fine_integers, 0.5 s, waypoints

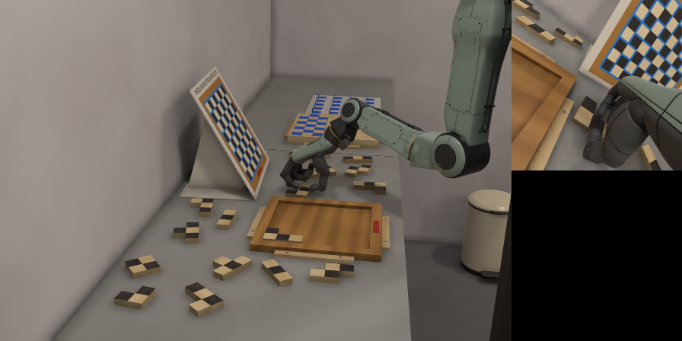R 532 -33 9, 3 2 -100, 92 38 3, 15, tips 22 33 128, 23 80 129, 8 52 89, -14 48 79. Base. Camera -424 1293 660, 61 -71 -34, -76 -65 0
53169,-3333,924,17383,25976,463,1456,2239,3251,12795,2332,8015,12943,805,5220,8906,-1388,4841,7896,0,0,0

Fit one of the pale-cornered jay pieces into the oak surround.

53185,-3335,889,17383,25966,466,0,2249,3804,12732,2427,7223,12894,808,5218,8826,-1360,4844,7858,7,0,0
